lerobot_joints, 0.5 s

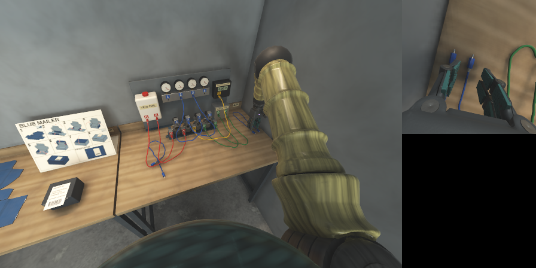R joints 111 18 -25 67 20 -49 134, 797 -644 54, -9 -1 -100, -10 99 0, 48. Torso joints 757. Base. Head -17 44. Camera 129 -25 759, 69 -21 -69, -29 -96 0
{"j1.pos": 110.6, "j2.pos": 18.1, "j3.pos": -25.4, "j4.pos": 67.4, "j5.pos": 19.7, "j6.pos": -49.1, "j7.pos": 134.2, "grip.pos": 43, "t1.pos": 756.6, "forward.pos": 0.0, "left.pos": 0.0, "turn_left.pos": 0.0, "pan.pos": -16.9, "tilt.pos": 43.9}

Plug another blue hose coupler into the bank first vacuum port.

{"j1.pos": 108.0, "j2.pos": 18.5, "j3.pos": -24.4, "j4.pos": 65.3, "j5.pos": 19.9, "j6.pos": -48.5, "j7.pos": 133.6, "grip.pos": 25, "t1.pos": 756.6, "forward.pos": 0.2, "left.pos": 0.0, "turn_left.pos": 0.0, "pan.pos": -16.8, "tilt.pos": 43.9}
